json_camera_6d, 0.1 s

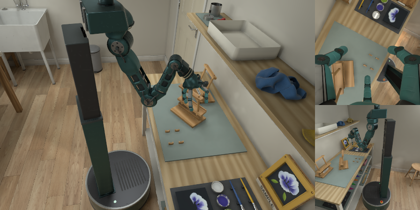R 196 -9 1099, 17 91 37, -98 21 -5, 110, tips 0 -63 153, 55 32 152, -55 32 152. Base. Camera 1035, 6 -75 -66
{"arm": {"position": [0.196, -0.009, 1.099], "rotation": [0.121, 0.350, -0.929, -0.977, 0.205, -0.050], "gripper": 0.110, "thumb": [0.000, -0.063, 0.153], "index": [0.055, 0.032, 0.152], "middle": [-0.055, 0.032, 0.152]}, "base": [0.000, 0.000, 0.000]}

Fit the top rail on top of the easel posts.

{"done": true}
